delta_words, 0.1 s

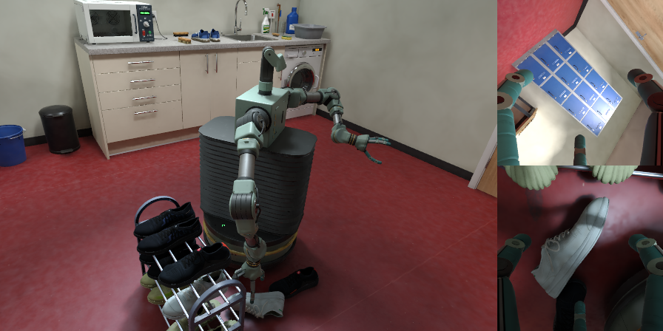R 69 1172 986, -5 100 2, -15 -3 99, 138, tips 0 -77 147, 67 39 147, -67 38 147. L 755 690 1496, 92 10 -37, 38 -26 89, 135, tips 0 76 147, 65 -37 147, -65 -38 147. Base. Camera 1336, 3 48 87, 100 -6 0

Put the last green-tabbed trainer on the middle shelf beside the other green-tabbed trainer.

R right 2 down 31 away 6 tipnear 2 ccw 1 close 1t500500500i500500500m500500500 L right 0 open 1t500499500i500500500m500500500 B500500500
